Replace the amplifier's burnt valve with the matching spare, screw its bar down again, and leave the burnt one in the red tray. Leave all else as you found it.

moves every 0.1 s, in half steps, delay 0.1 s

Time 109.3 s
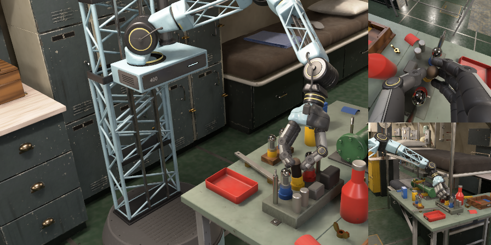C527 R561679523464573442413496548023t500482673i530512674m500528679r470515675e561578665

R482480504506490497500t500508498i500502502m500484496r500499501e484456501
R468480510511480492500t500507498i500503501m500485496r500500501
R452482513515472492500t500505499i500503501m500486497r500502501e448390479
R450490517518468491500t500503499i500504501m500488497r500503501e436386466
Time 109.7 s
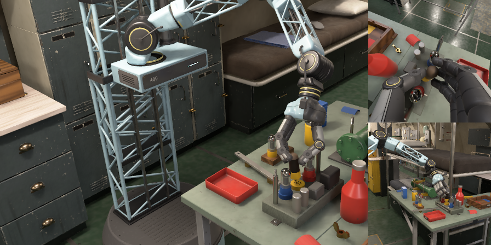C527 R557675524472577443408496540024t500481674i530515676m500528679r470515676e555564663

R450496517520466492500t500501500i500504501m500489497r500505501e425386454
R447496515520466492500t500499500i500504501m500491497r500505501e414390441
R447496515522464493500i500503501e403396431
R447498515522464496500m500491498e396404422
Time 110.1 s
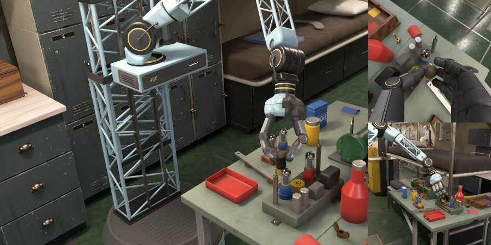C527 R547674528489585449401497516025t500477676i530519677m500525679r470520677e539543653

R447498515522464496500t500506498i500499500m500490497r500499500e393416421
R444500516523462499500t500511496i500497499m500489497r500497499e395430424
R443502517527460501500e404448429
R441504518529458502500e416462437
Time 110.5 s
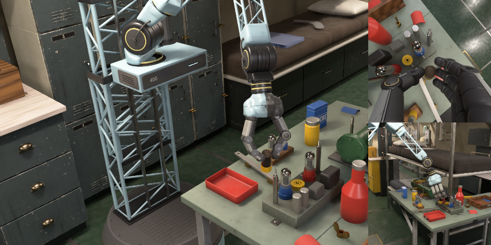C527 R537674532502592461401498490024t500477675i530518677m500524678r470519677e519528638

R435508520529454504500t500509498e429476442
R427512522532448508500e436486441
R424516523532446512500t500508498
R422524524532444517500t500507498m500490497
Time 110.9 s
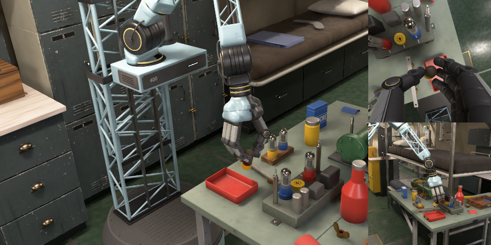C527 R526676536507598479408499461024t500477676i530517676m500524679r470518676e508525630

R437532521526454516500t500505498i500501500m500491497r500501500
R459536514519470512500t500504499i500502501r500502501
R480530508511486506500t500503499m500492498
hold
